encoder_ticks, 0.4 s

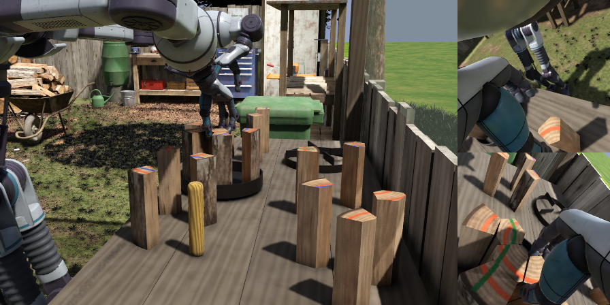R joints 105 31 -110 117 57 -46 52, 561 92 1046, 0 -1 -100, 64 77 0, 45, tips 22 22 153, 31 87 154, 5 89 154. L joints 87 62 -76 76 114 -114 -122, 596 503 1116, 1 0 -100, 79 61 0, 91, tips 22 -2 153, 30 -113 154, 6 -114 154. Torso joints 560. Base. Camera 563 -1286 1344, 2 97 -26, 100 -2 -1
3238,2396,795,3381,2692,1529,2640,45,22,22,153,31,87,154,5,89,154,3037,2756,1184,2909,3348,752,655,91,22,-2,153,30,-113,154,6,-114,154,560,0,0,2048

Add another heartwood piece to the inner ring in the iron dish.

3239,2396,795,3382,2691,1528,2640,68,16,10,152,31,99,154,5,101,154,3037,2756,1184,2909,3348,752,655,91,22,-2,153,30,-113,154,6,-114,154,560,0,0,2048
